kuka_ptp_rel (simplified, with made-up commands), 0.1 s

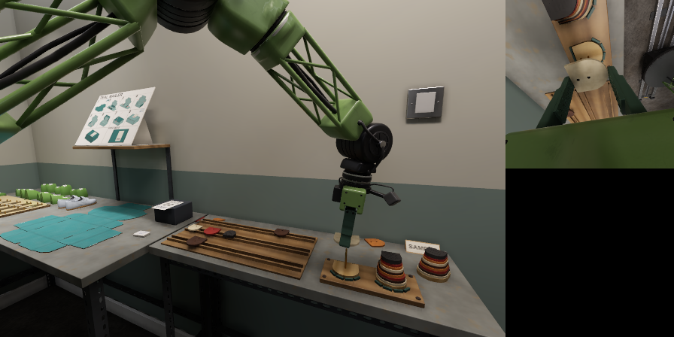R joints 19 48 82 7 55 44, 929 -267 100, -4 11 -99, -91 -41 -1, 59. Torso joints 592. Base. Camera 408 -524 357, 65 75 -14, 76 -65 -2

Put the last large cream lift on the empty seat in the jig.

PTP_REL {A1 -0.02, A2 0.17, A3 0.11, A4 0.02, A5 -0.27, A6 -0.01}
GRIP(50.7)
